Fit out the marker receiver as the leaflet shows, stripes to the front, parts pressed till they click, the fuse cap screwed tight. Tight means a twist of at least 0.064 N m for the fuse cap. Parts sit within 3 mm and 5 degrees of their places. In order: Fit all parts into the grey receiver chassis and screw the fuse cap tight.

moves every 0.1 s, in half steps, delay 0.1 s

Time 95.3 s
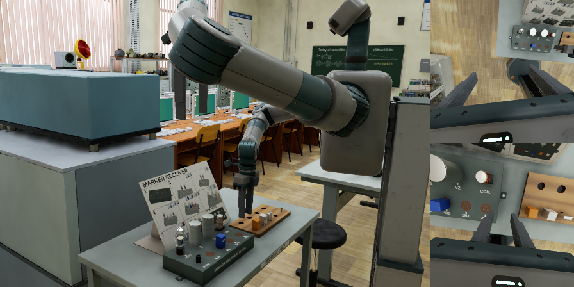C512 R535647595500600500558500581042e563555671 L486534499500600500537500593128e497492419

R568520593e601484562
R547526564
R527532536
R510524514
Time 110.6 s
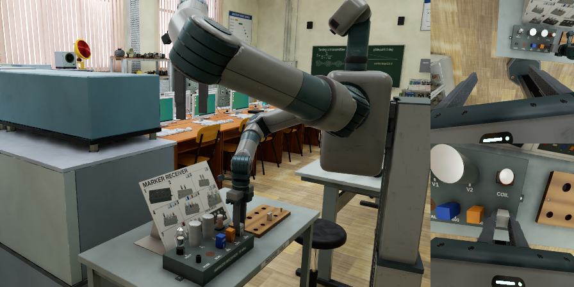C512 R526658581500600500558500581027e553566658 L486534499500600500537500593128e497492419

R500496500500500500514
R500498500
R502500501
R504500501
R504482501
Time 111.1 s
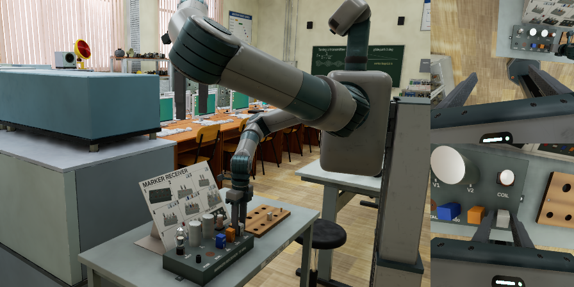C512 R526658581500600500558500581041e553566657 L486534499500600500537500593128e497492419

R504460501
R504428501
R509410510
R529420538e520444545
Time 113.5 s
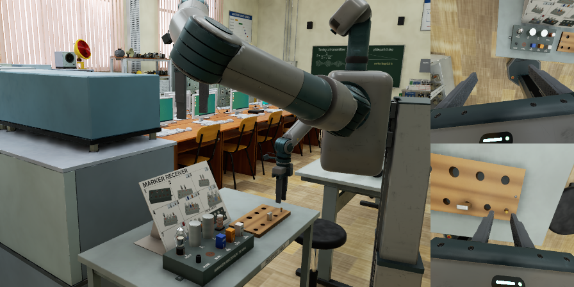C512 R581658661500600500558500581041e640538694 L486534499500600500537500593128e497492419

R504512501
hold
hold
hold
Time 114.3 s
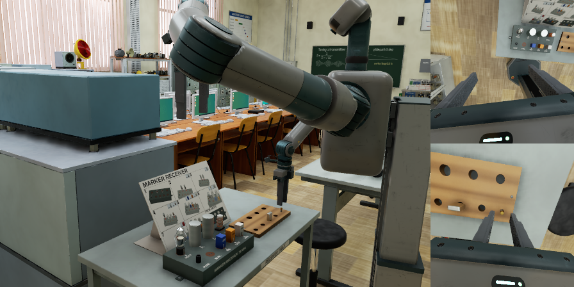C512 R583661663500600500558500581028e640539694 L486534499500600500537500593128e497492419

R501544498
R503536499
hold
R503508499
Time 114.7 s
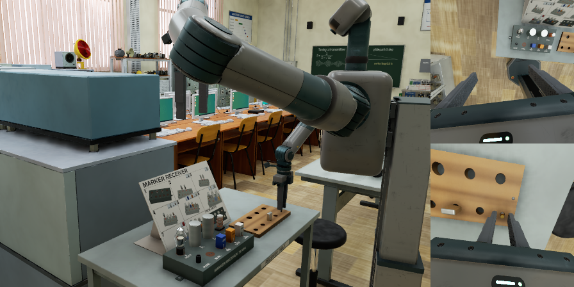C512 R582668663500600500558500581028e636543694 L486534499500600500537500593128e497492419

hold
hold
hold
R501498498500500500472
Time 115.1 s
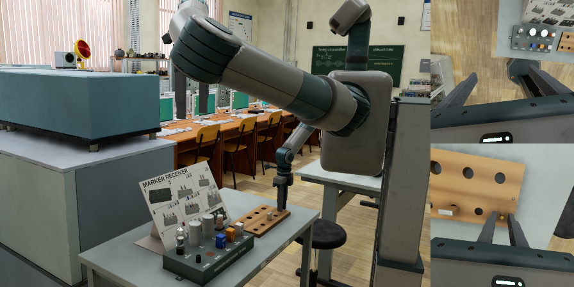C512 R583669663500600500558500581028e635543694 L486534499500600500537500593128e497492419

hold
hold
hold
R501494498
R501478498
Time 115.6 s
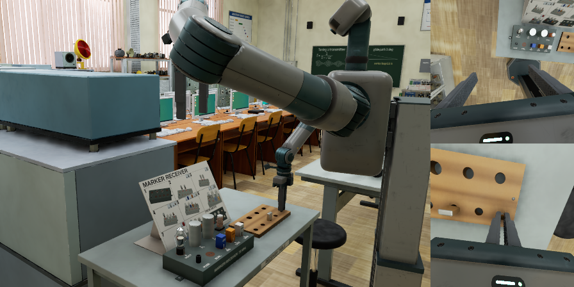C512 R583669663500600500558500581009e635543694 L486534499500600500537500593128e497492419

R501454498
R498422493
R491396484
R474388461e512468502
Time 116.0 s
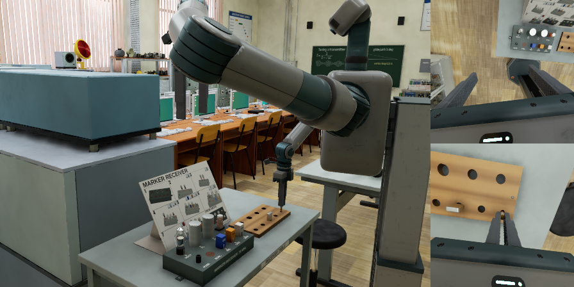C512 R582661662500600500558500581009e639540694 L486534500500600500537500593128e497492419

R459394438e475478506
R442418413
R429440397
R420466386
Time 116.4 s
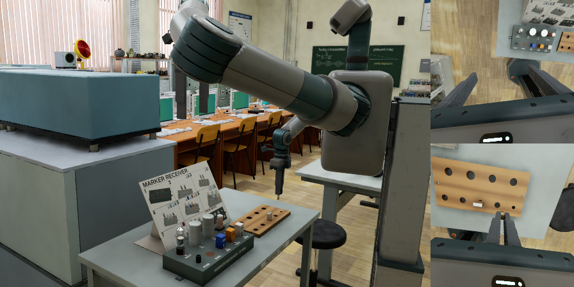C512 R577646654500600500558500581009e638536695 L486534499500600500537500593128e497492419

R417480383e340530495
R418490381e333534484
R419494379e331534473
R419496379
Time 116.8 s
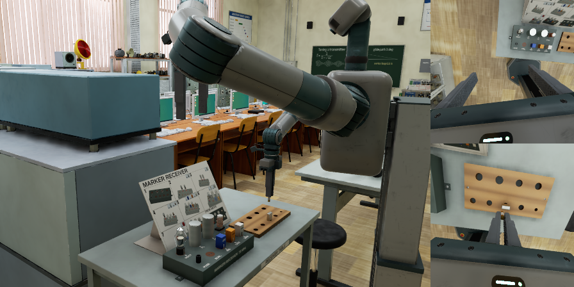C512 R561641633500600500558499581009e613541695 L486534499500600500537500593128e497492419

R419496379
R419496379
R419496379e348530427
R418496381
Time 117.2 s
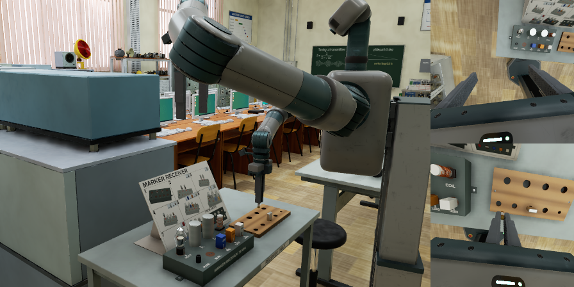C512 R549641615501600500558499581009e586547686 L486534499500600500537500593128e497492419

R418494381
R418494381
R420496381
R420496381
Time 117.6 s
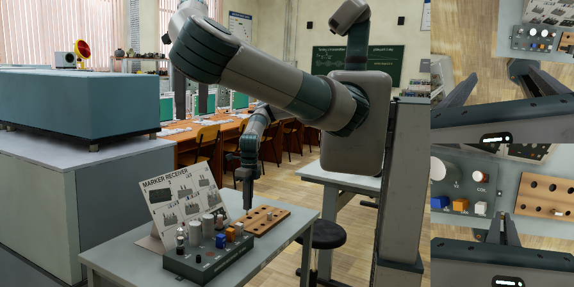C512 R533640593501600500558499581009e562552672 L486534499500600500537500593128e497492419

R420496381
R418496381e406510389
R420496381e413506388
R419496383
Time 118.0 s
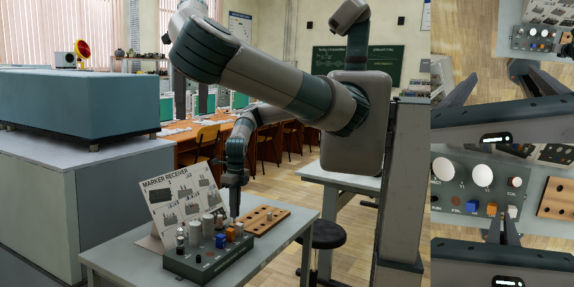C512 R519640573501600501558499581009e545555654 L486534499500600500537500593128e497492419

R419494383
R419494383
R419494383
R419496383
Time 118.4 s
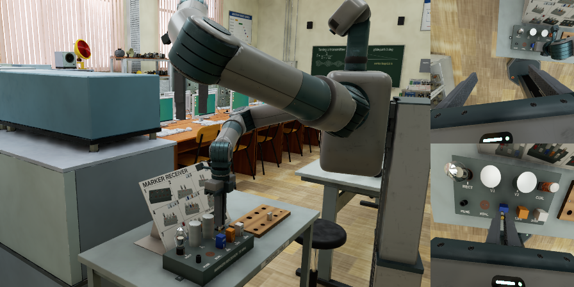C512 R506640553501600501558499581009e532556634 L486534499500600500537500593128e497492419

R421500384
R431516398
R443532417
R465542449
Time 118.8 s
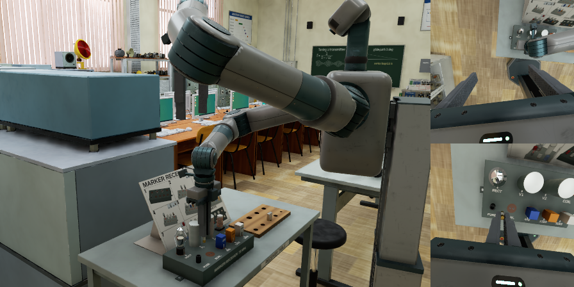C512 R493641534501600501558499581009e525557613 L486534499500600500537500593128e497492419

R483544477
R498532495
hold
hold
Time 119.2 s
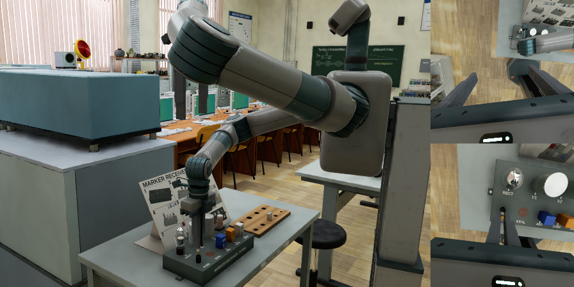C512 R489648529500600500558500581009e524560604 L486534499500600500537500593128e497492420

hold
hold
hold
hold
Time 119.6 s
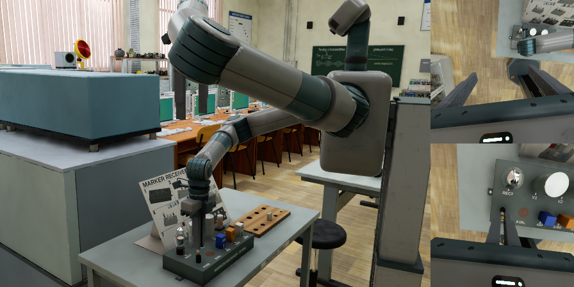C512 R489648529500600500558500581009e525561604 L486534499500600500537500593128e497492419

R503496503
hold
R503496503
hold
hold
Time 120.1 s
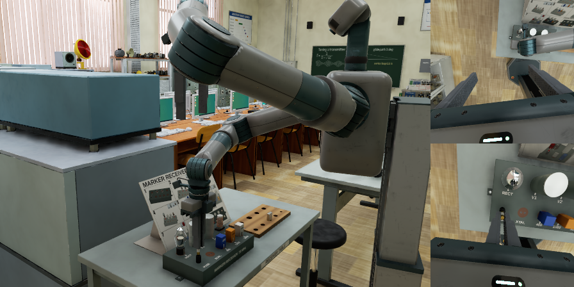C512 R489648529500600500558500581009e525561604 L486534499500600500537500593128e497492419

hold
R502500501
R502502501
R502506501
R504508501
R504508501
R504506501
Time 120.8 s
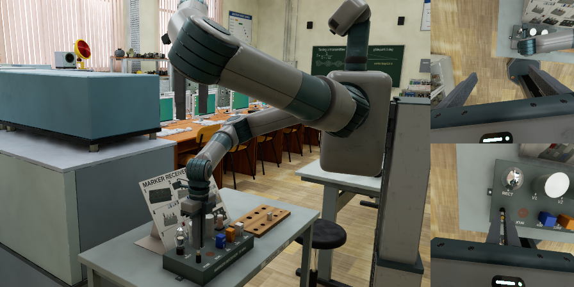C512 R489649529500600500558500581009e525561604 L486534499500600500537500593128e497492419

R502506501
R502508501
R502510501
R502512501
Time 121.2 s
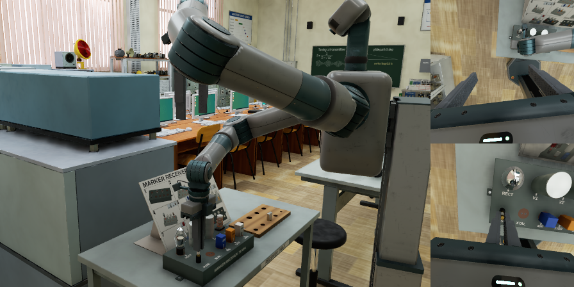C512 R489650529500600500558500581009e525562604 L486534499500600500537500593128e497492419

R504512501
R504514501
R504514501
R501514503
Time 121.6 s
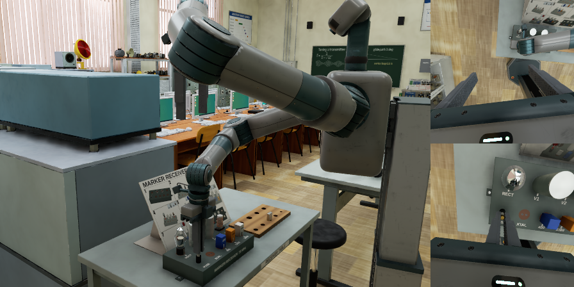C512 R489653529500600500558500581009e525564603 L486534499500600500537500593128e497492419

R502512501
R502508501
R502504501
hold
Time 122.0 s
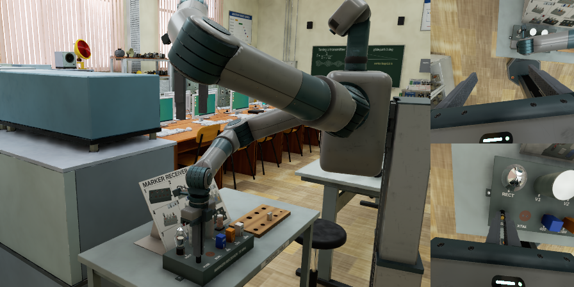C512 R489655529500600500558500581009e526565603 L486534499500600500537500593128e497492419

hold
R504500501500500500537
R504502501
R502502501
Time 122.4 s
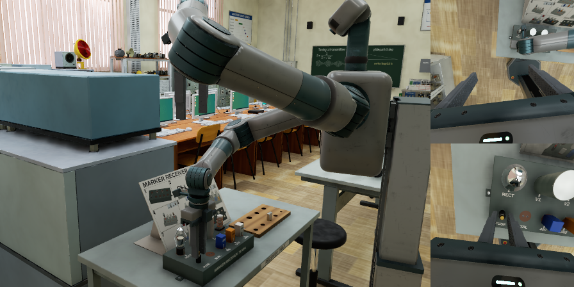C512 R489656529500600500558500581026e526565603 L486534499500600500537500593128e497492419

R502498501
R504480501
R508460507
R522442527
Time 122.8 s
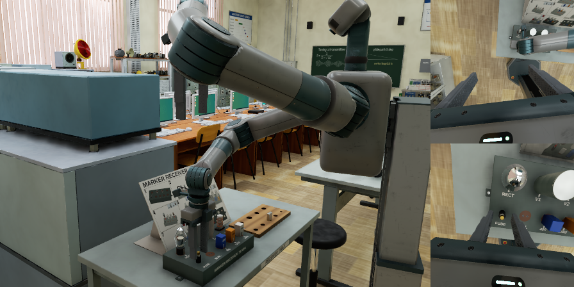C512 R489655529500600500558500581046e526565603 L486534499500600500537500593128e497492419

R538436554
R558450581
R572468601
R581486610
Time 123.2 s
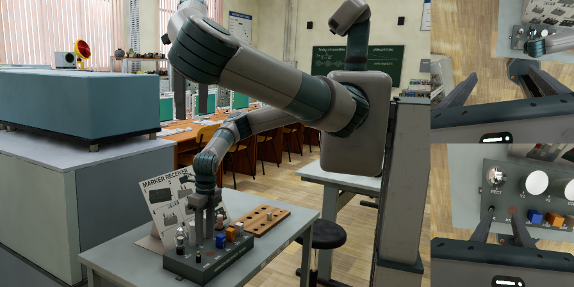C512 R494646536500600500558500581046e526559613 L486534499500600500537500593128e497492419

R583494616
R583500616
R585502616
R585502616
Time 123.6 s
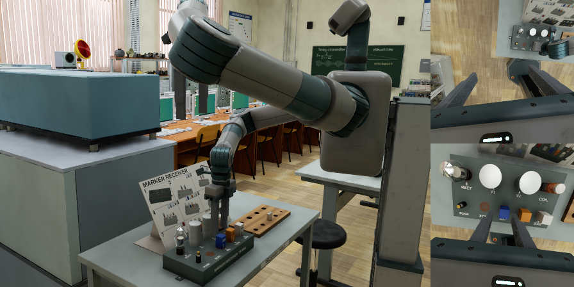C512 R509645557500600500558500581046e533558634 L486534499500600500537500593128e497492419

R585502616
R585502616
R584502614
R584502614
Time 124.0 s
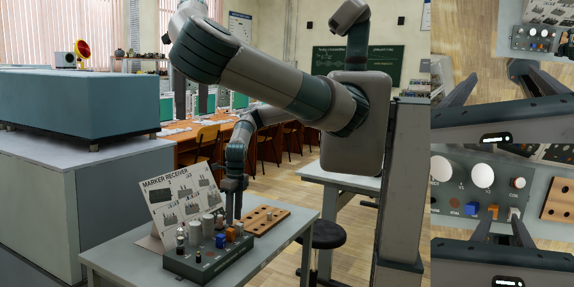C512 R520645574500600500558500581046e545557653 L486534499500600500537500593128e497492419

R584502614
R584502614
R584502614
R583502616500500500500
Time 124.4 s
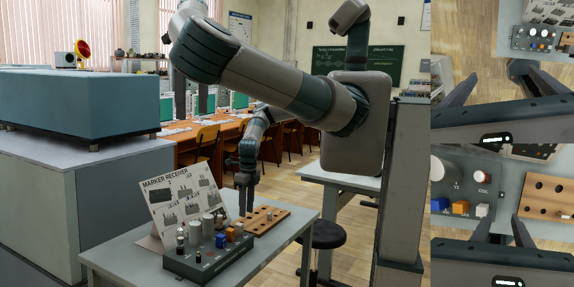C512 R535646596500600500558500581046e561554670 L486534499500600500537500593128e497493419

R583502616
R583502616e635466573
R584502614e637462563
R582506613e636462552
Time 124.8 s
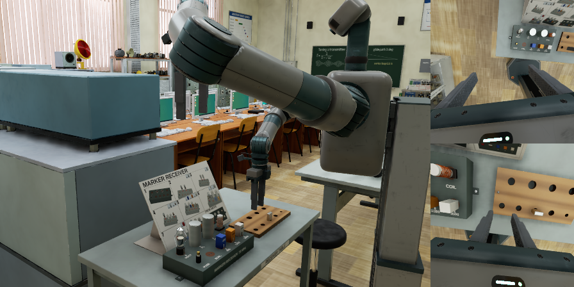C512 R549646615500600500558501581046e583550685 L486534499500600500537500593128e497493419

R582512609
R571528596
R558542581
R538548552
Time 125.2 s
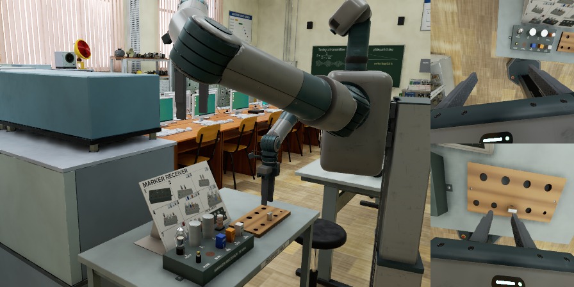C512 R561649633500600499558501581046e607545693 L486534499500600500537500593128e497493419

R520544526
R507530509
hold
hold
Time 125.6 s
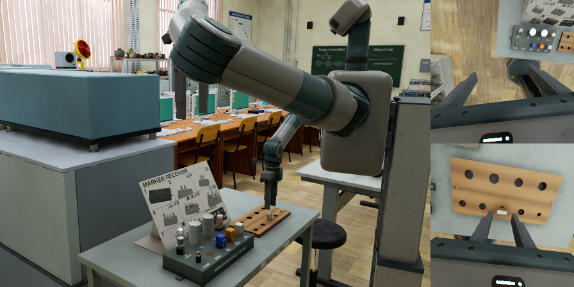C512 R565656638500600500558500581046e613546694 L486534499500600500537500593128e497492419

hold
hold
hold
hold
R499498496
